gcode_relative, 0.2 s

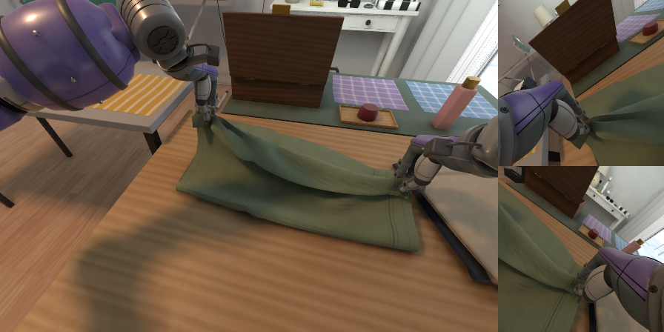R 537 -211 73, -1 0 -100, 100 -2 -1, 0, tips 17 42 123, 22 58 127, 4 53 125, -12 47 122. L 630 197 119, 0 0 -100, -100 2 0, 2, tips 15 -32 124, 22 -49 125, 5 -49 126, -12 -47 122. Base. Head 12 45. Camera 219 17 385, 69 15 -71, 21 -98 0

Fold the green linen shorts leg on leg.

T1 G91 G1 X8.3 Y-0.9 Z-10.9
T2 G91 G1 X17.4 Y-1.3 Z-21.3 A0.0 B0.3 C-0.5 S0.0
